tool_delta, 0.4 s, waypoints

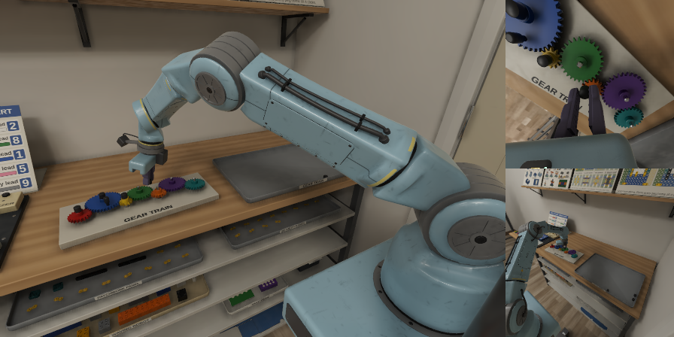R -294 368 660, -20 98 2, 11 0 99, 15. Camera 455, 1 45 89, 100 -1 0

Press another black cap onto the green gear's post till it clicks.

R504499500500500500486
